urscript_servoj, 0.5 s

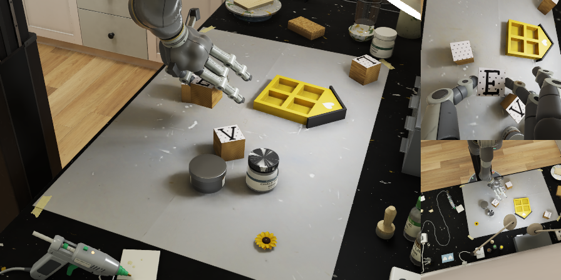R joints 1 52 -7 137 -52 -47 74, 427 85 125, 22 48 -85, 97 -15 16, 53, tips 0 -39 176, 30 95 176, 0 37 178, -30 97 175. Torso joints 921. Base. Camera 762 -943 782, -23 76 -61, 95 31 2
servoj([0.0227, 0.9097, -0.1219, 2.3840, -0.8993, -0.8169, 1.2983])
rq_move(167)
set_thumb([0.000, -0.039, 0.176])
set_index([0.030, 0.095, 0.176])
set_middle([0.000, 0.037, 0.178])
set_ring([-0.030, 0.097, 0.175])
set_torso([0.921])
set_base([0.000, 0.000, 0.0000])

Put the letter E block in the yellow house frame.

servoj([-0.0879, 0.8914, -0.0263, 2.3949, -0.3877, -0.8170, 1.3290])
rq_move(192)
set_thumb([0.000, -0.031, 0.175])
set_middle([0.000, 0.025, 0.176])
set_ring([-0.030, 0.094, 0.176])
set_base([0.000, 0.000, -0.0001])
